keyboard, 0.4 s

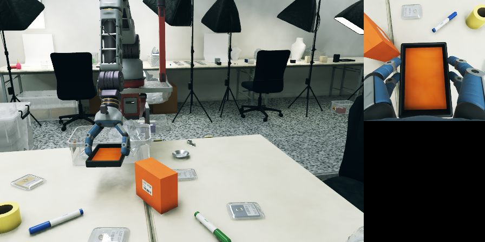R -247 392 909, 1 83 -56, -100 0 -2, 96, tips 18 -56 147, 18 56 147, -18 60 146, -18 -60 146. Camera 512, 0 30 95, 100 0 0

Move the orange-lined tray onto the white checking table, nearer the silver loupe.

> d32 r46 w16 k1 middle 0 -3 0 ring 0 3 0
